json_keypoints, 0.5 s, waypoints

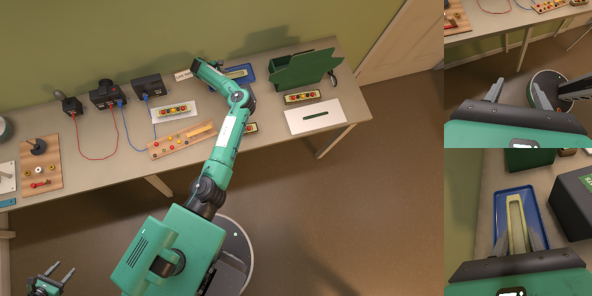R 326 -896 27, -52 -47 -71, -67 74 0, 41. L 475 264 143, 9 -70 -71, -99 -12 0, 62. Base. Camera -78 -121 1461, 16 -27 -95, -89 -46 -2
{"right": {"points": [388.1, -839.8, 112.8, 346.4, -919.0, 27.3, 305.4, -873.6, 27.1]}, "left": {"points": [465.3, 348.3, 228.1, 435.0, 259.1, 143.3, 516.0, 269.0, 143.2]}, "base": [0.0, 0.0, 0.000]}

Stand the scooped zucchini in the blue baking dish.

{"right": {"points": [388.5, -839.0, 112.6, 352.5, -924.8, 27.5, 300.3, -867.9, 27.3]}, "left": {"points": [465.4, 349.3, 227.7, 435.1, 260.0, 143.0, 516.1, 270.0, 142.9]}}
